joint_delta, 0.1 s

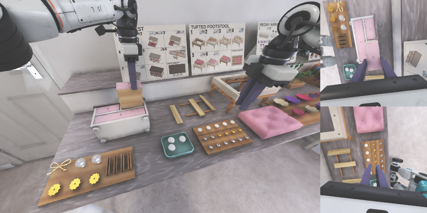R joints 103 56 -83 93 -82 107 -50, 471 -320 213, 1 0 -100, -100 0 -1, 17. L joints 116 6 -117 44 -57 98 140, 582 123 241, -4 6 -100, 95 30 -2, 49. Torso joints 293. Base. Head 0 42. Camera 154 0 488, 74 0 -67, 0 -100 0

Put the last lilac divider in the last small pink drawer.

L496491501490500501500490 B500500500
